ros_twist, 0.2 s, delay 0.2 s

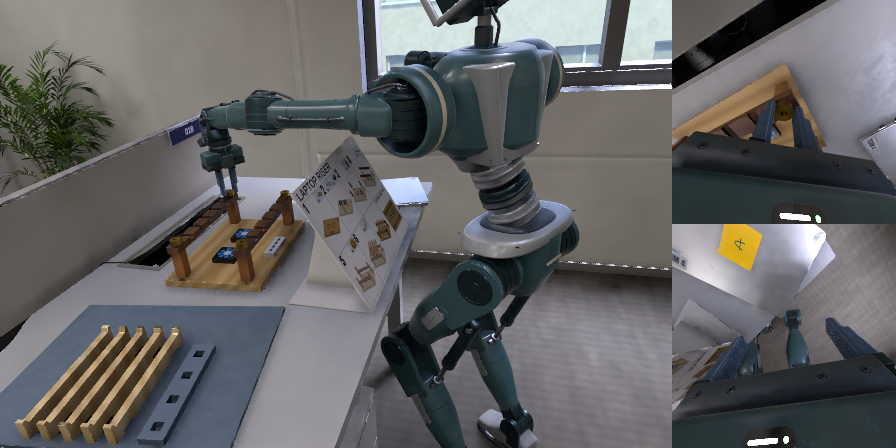R 327 -133 209, 0 0 -100, 0 -100 0, 110. L 616 364 126, 0 -1 -100, -10 -99 1, 25. Base. Camera -602 930 605, 71 -55 -43, -64 -76 -9

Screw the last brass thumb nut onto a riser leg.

right_twist: {linear: {x: 0.000, y: 0.000, z: 0.000}, angular: {x: 0.00, y: 0.00, z: 0.00}}
right_gripper: {position: 0.110}
left_twist: {linear: {x: -0.001, y: 0.003, z: -0.001}, angular: {x: 0.00, y: 0.01, z: -2.25}}
left_gripper: {position: 0.016}
cmd_vel: {linear: {x: 0.000, y: 0.000}, angular: {z: 0.00}}
